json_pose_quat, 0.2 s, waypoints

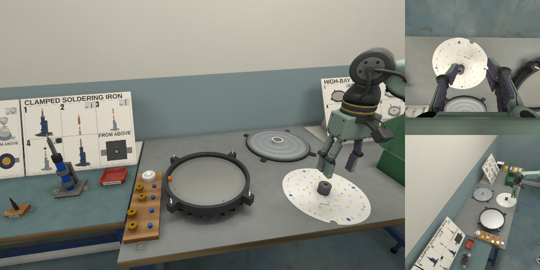R 702 -75 164, -1 1 -100, 0 100 1, 60. Base. Camera 333 318 493, 88 -11 -47, -14 -99 -4
{"arm": {"position": [0.702, -0.075, 0.164], "rotation": [0.007, 0.000, -1.000, -0.004], "gripper": 0.060}, "base": [0.000, 0.000, 0.000]}

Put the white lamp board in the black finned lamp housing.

{"arm": {"position": [0.748, -0.111, 0.142], "rotation": [0.000, 0.000, -1.000, 0.000]}}
